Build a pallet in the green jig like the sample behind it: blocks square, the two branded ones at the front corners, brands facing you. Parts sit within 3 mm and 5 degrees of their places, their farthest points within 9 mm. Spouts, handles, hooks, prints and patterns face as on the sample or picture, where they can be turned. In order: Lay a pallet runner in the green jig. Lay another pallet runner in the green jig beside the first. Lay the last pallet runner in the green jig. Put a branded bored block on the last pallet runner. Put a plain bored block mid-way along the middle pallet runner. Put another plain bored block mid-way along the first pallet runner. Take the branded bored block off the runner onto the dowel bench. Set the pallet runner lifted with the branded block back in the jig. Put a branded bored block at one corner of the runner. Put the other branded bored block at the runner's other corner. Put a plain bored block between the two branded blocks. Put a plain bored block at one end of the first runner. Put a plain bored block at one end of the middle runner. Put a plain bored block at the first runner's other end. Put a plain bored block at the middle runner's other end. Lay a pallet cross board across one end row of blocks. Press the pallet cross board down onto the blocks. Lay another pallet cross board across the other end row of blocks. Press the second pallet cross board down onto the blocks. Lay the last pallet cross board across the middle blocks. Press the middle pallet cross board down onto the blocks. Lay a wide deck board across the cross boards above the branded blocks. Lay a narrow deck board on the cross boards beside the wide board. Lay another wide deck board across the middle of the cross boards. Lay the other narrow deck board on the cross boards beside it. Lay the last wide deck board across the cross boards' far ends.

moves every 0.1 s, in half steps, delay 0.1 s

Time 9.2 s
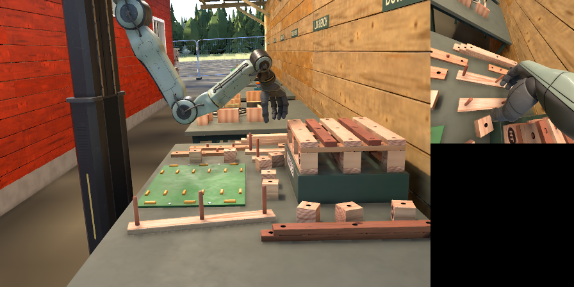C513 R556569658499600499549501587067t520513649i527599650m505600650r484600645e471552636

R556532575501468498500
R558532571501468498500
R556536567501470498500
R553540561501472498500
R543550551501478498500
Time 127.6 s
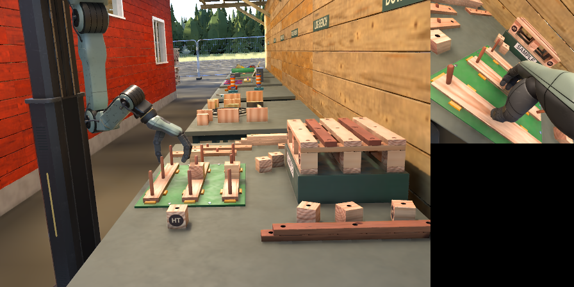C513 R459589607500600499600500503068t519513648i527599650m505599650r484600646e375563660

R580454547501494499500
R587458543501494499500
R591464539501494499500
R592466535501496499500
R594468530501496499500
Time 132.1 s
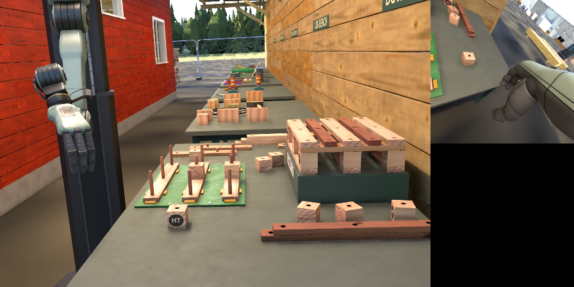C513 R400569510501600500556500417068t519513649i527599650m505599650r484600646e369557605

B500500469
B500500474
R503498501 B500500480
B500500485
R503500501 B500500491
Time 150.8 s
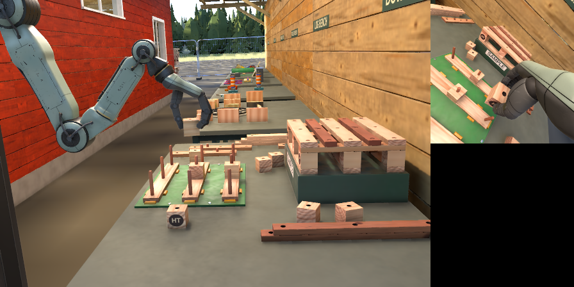C513 R473553561501600500600499509044t519525648i527588650m505588650r484581646e383557555

B473500497
B481500498
B490500498
hold
hold
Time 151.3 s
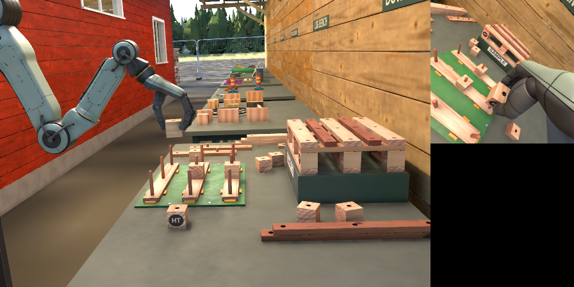C513 R464553559501600500600499509044t519525648i527588650m505588650r484581646e374557554

R491512495500502500500
R476524487500506500500
R462532481500508500500
R454542478500510500500
R451550477500512500500
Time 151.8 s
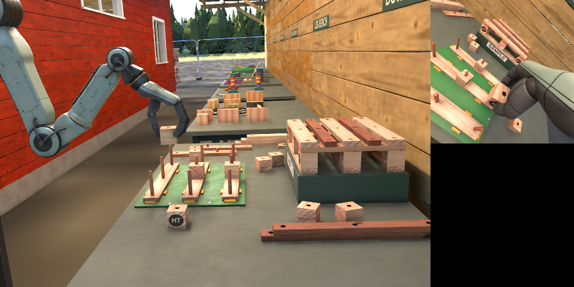C513 R457561555501600500600499503044t519525648i527588650m505588650r484581646e363561554

R450552476501512502500
R455548477499510503500
R464540482498508501500
R476532487500506500500
R485524492
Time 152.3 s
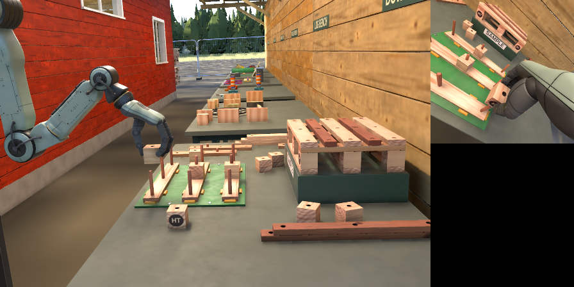C513 R446573550500600500600500494044t519525648i527588650m505588650r484581646e345563555

R491516495
R497508499498502501500
R500504500
R500500500500500500500
hold
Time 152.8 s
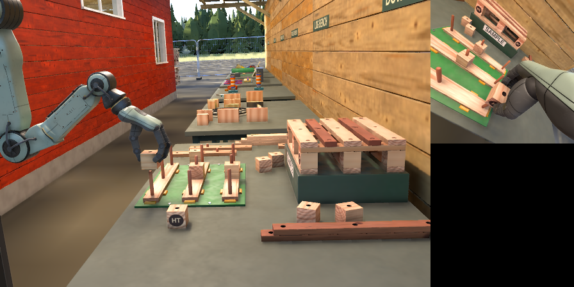C513 R445576549500600500600500493044t519525648i527588650m505588650r484581646e342563555

hold
R500500500
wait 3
R498500501
hold
Rt502534490
hold
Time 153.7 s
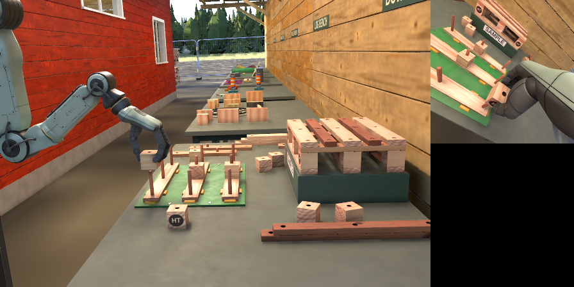C513 R445576549500600500600500493044t519525648i527588650m505588650r484581646e342563555

hold
R496504502
R492508502502500499500
R494510501
R496510500
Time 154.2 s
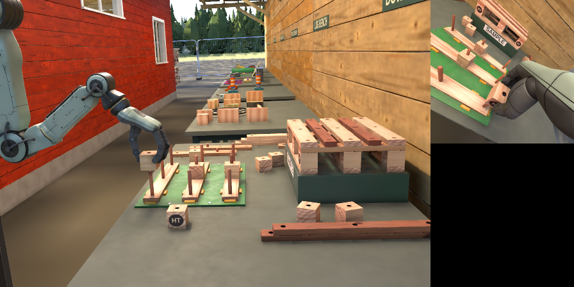C513 R444577549500600501600500493044t518525648i527588650m505588650r484581646e340563556

R498514501
R500516500
R500520500
R500526500
R498540501
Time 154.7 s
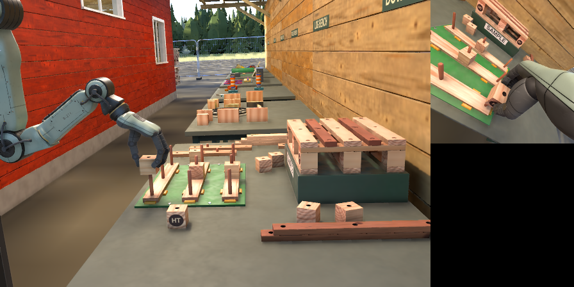C513 R444581549500600501600500493044t518525648i527588650m505588650r484581646e337563556

R498554501
R500562500
R500562500
R498558501
R498552501
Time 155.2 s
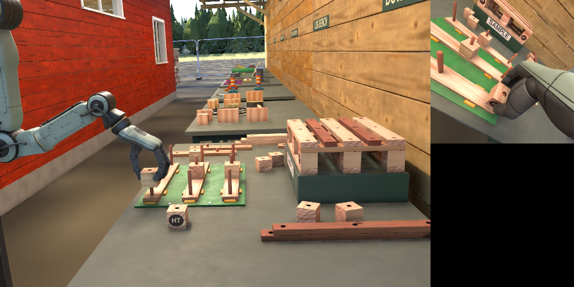C513 R444593549500600501600500493044t518525648i527587650m505588650r484581646e332563557

R498540501
R498530501
R498522501
R498516501
hold
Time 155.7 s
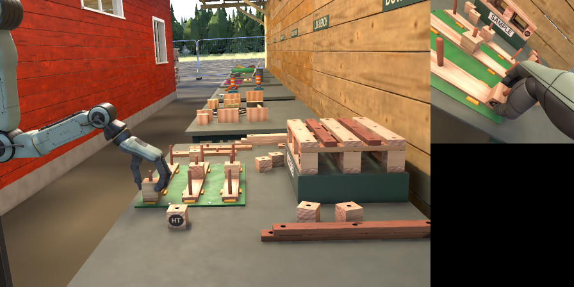C513 R444599549501600501600499493044t518525648i527587650m505588650r484581646e330563557

hold
R498508501t502518496i500489498m500493498
R498502501t500501500i500500501m500499500
R500500500t500499500i500501500m500501500r500501500
hold
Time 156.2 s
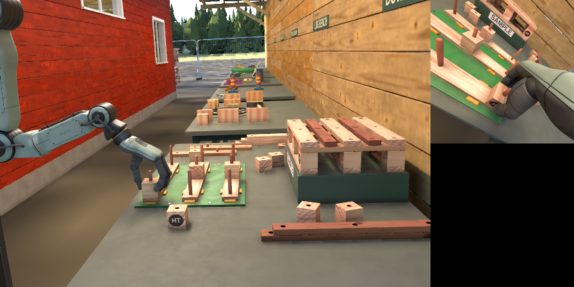C513 R444599549500600501600500493047t518523649i527589651m505589650r484581646e330563557

R498496501t500500499i500500499m500501500r500502500
R498488501i500501500m500501500r500502500
R500470500t500496500i500504500m500504500r500505500
R503452496500496500500t501492501i500508500m501508500r500511500
R507438488500488500500t501490501i500510500m501510500r500513500
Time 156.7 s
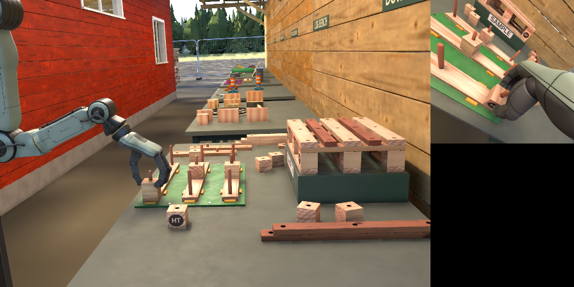C513 R444593549500600501600500494057t518519648i527594650m505595650r484588646e332563557

R512436479500480500500t501494500i500506499m500506499r500512500
R516456470500472500500i500502500m500501500
R520478463498466501500m500499500
R521494461499464503500i500499500
R521504461501462502500
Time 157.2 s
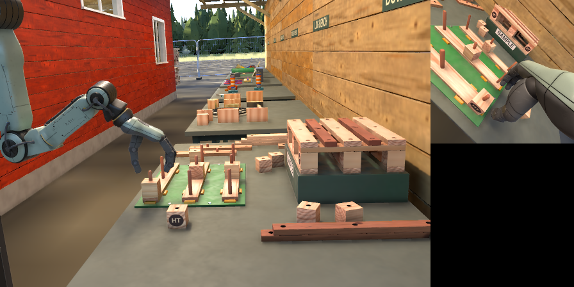C513 R448583541500600500598500522068t519513648i527600650m505600650r484599646e346563553

R521508461500462500500
R522506463500464500500
R522506463500464500500
R521508461500464500500
R521508461500464500500
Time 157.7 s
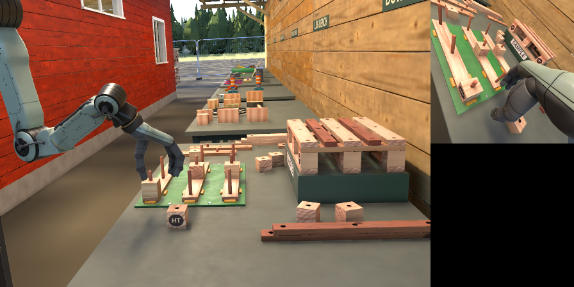C513 R454585530500600500583500555067t519513648i527599650m505599650r484599646e361561545

R522506463500464500500
R520506463500464500500
R520508463500464500500
R521508461498464501500
R522506463498464501500
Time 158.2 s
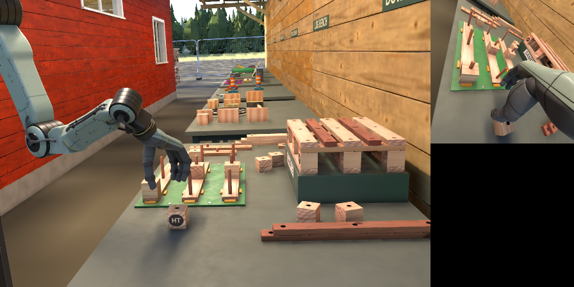C513 R460587519500600500558500581067t519513648i527599650m505599650r484599646e376554534

R520506463500464500500
R519506462500464500500
R521506461500464500500
R522508463500464500500
R518510469500468500500
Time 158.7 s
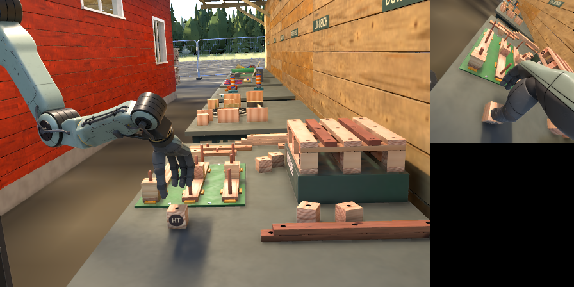C513 R466589509499600501526499597067t519513648i527599650m505599650r484599646e391543523

R514512475497474499500
R511514481497482499500
R506514486500488500500
R505512491500492500500
R503510496
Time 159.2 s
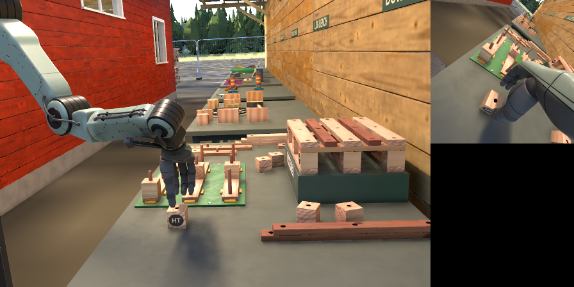C513 R468593504499600501509499600067t519513648i527599650m505599650r484599646e399536518

R502506499497498499500
hold
R500500500500500500500
hold
hold
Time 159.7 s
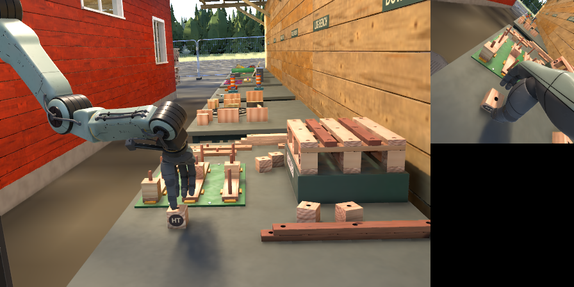C513 R469594503500600500508500600067t519513648i527599650m505599650r484599646e399536518

R500514500
R503528501
R503536501
R503538501t500502500i500498500m500498500r500498500
R500532500t500506500i500495500m500494500r500495500
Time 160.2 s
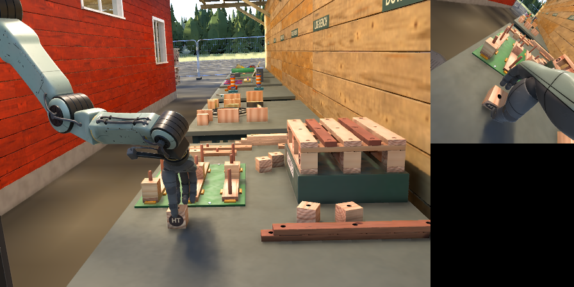C513 R469601504499600500508500600067t519513648i527599650m505599650r484599646e400535518

R500522500499500498500t500509500i500492500m500491500r500492500
R500512500t500511500i500490500m500490500r500490500
R500506500t500510500i500489500m500490500r500489499
R500502500t500509500i500489500m500490500r500489499
Rt501504499i500498499m500498499r500497500
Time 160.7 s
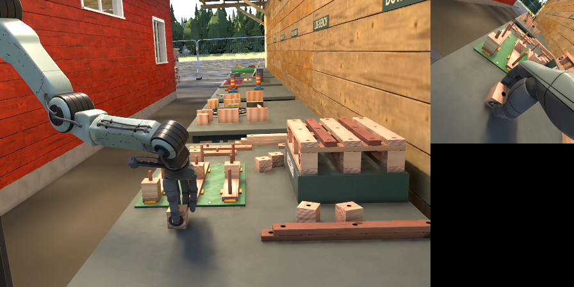C513 R469604504500600500508500600046t519522649i527587650m505587651r484584645e400535518

Rt502519496i500492498m500496498
Rt503533491i500485496m500493496
R500496500t503534491i500482496m500491497
R498478501499502498500t503535490i500479495m500487497r500499500
R498456501498504496500t503534490r500497500
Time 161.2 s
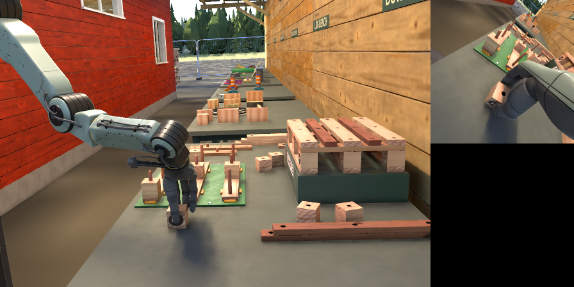C513 R469603503501600500509500600044t520525648i528588650m505588650r484584646e399536518

R498434505499506494500i499478495
R498422510498510492500m501487496
R495426518497514490500
R494432528499518489500
R493438539500520491500
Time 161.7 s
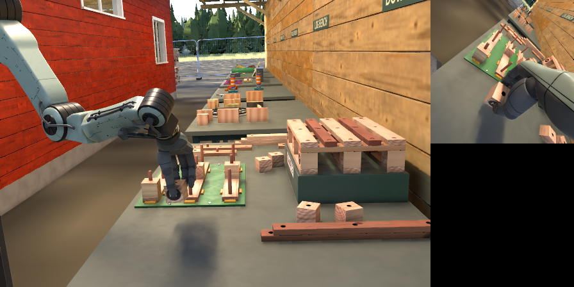C513 R468583507509600497521501598044t520525648i527588650m505588650r484581646e391543523

R491448563503522496500
R489460586506524504500
R489478599507526510500
R489492604506524513500
R488500602505526511500
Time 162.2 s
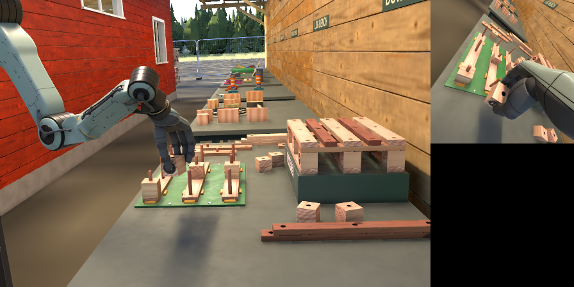C513 R465574531505600498542500591044t520525648i527588650m505588650r484581646e383551535

R488500602504528507500
R486498603504530504500
R486498603504532503500
R486498603501534502500
R486498603500534500500
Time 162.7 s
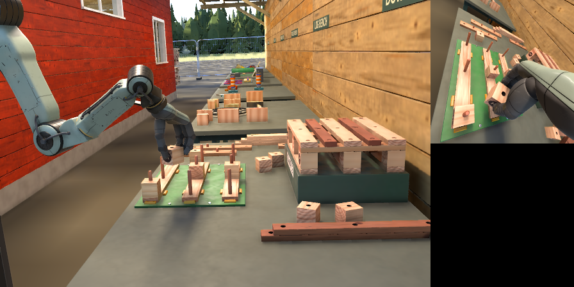C513 R461574559499600499568501573044t520525648i527588650m505588650r484581646e372558549

R486498603502534499500
R485498601502534499500
R483498602502534499500
R484498604502534499500
R487498600501534497500
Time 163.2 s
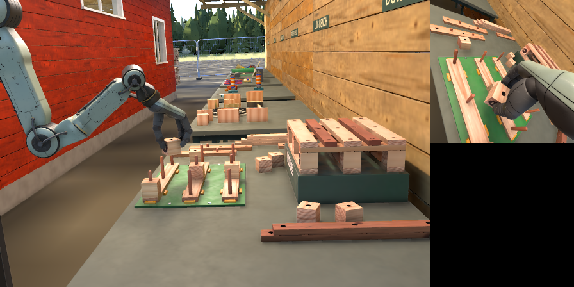C513 R457573588499600499588501547044t520525648i527588650m505588650r484581646e361561559

R488498597502532499500
R486498598502532499500
R486498598502532499500
R487498600502534499500
R487498600502534499500
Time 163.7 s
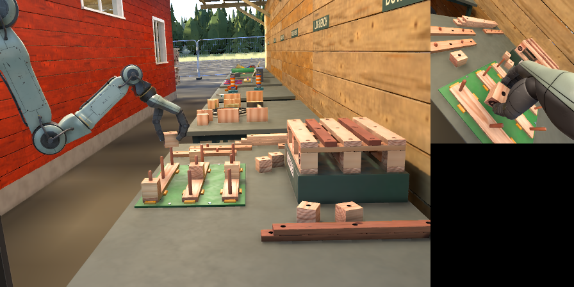C513 R454573616500600500599500516044t520525648i527588650m505588650r484581646e362560569

R487500591500530500500
R491502576500524500500
R493506555503518501500
R494508537503512501500t502534490
R496506520500506500500
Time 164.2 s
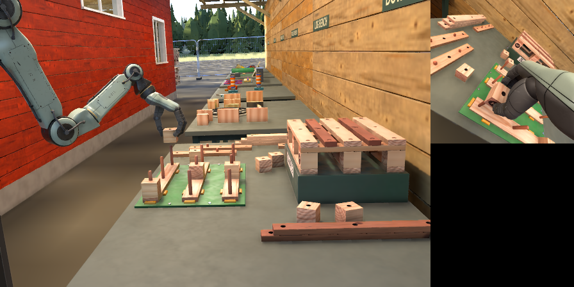C513 R451574635500600500600500494044t519525648i527588650m505588650r484581646e365557580

R498504510500502500500
R500504504
hold
R500500500500502500500
hold
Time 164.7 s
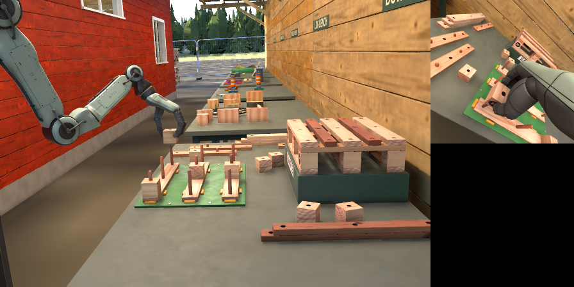C513 R451575636500600500600500493044t519525648i527588650m505588650r484581646e366557581

hold
R497504499
R496510500
R496512500
R497512499
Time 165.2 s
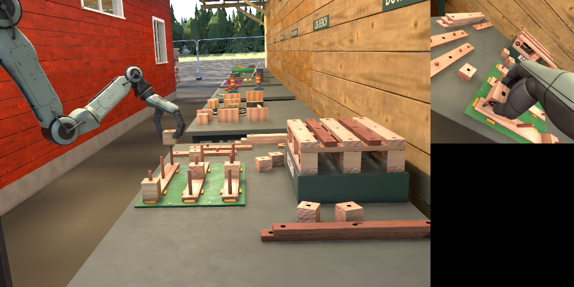C513 R450577636500600500600500492044t519525648i527588650m505588650r484581646e365557580

R500512500
R500516500
R500522500
R500526500
R499540498
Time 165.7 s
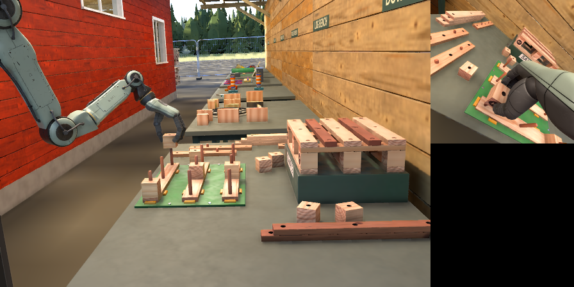C513 R450581636501600500600499492044t519525648i527588650m505588650r484581646e363558579

R499556498501500502500
R500566500
R498566501
R497562499
R497556499
